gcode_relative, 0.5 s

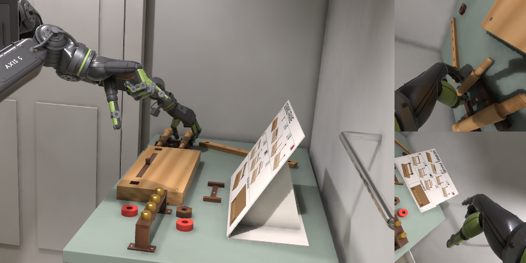R 502 -149 311, 54 -8 -84, 74 52 43, 72, tips 15 -12 123, 15 105 124, 6 43 75, -10 40 66, -22 39 60. L 484 647 42, 0 42 -91, -100 0 1, 41, tips 15 -19 125, 24 -75 126, 7 -75 125, -10 -40 66, -21 -39 59. Base. Camera 736 -1162 547, -11 96 -25, 99 13 7

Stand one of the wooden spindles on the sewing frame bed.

T1 G91 G1 X0.0 Y0.0 Z0.0 A0.0 B0.0 C0.0 S71.4
T2 G91 G1 X-0.3 Y3.3 Z-8.0 A0.0 B0.0 C0.0 S31.7
T2 M100 (thumb) 0.1 0.0 0.0
T2 M100 (middle) 0.0 1.0 0.0
T2 M100 (ring) 0.1 0.2 1.9
